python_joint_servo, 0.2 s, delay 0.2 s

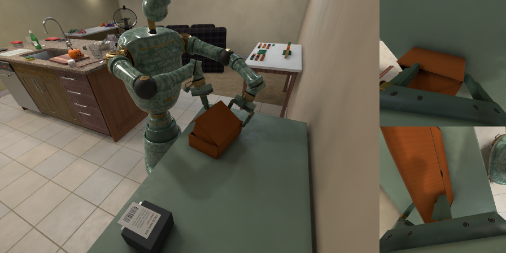R joints 93 16 -90 110 99 -110 36, 462 -4 141, 35 2 -94, -93 -6 -35, 0. L joints 89 14 -94 45 145 -93 -39, 592 78 75, -22 -43 -88, 98 -9 -20, 110. Torso joints 290. Base. Camera 974 -658 638, -56 57 -60, 73 68 -5
right.servo_j([1.632, 0.275, -1.575, 1.925, 1.736, -1.926, 0.634])
right.gripper.move(0.000)
left.servo_j([1.558, 0.249, -1.632, 0.790, 2.524, -1.630, -0.681])
left.gripper.move(0.110)
torso.move(0.290)
base.move(0.000, 0.000, 0.000)

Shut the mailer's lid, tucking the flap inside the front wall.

right.servo_j([1.534, 0.273, -1.607, 1.877, 1.525, -1.864, 0.578])
left.servo_j([1.550, 0.257, -1.642, 0.820, 2.476, -1.577, -0.691])
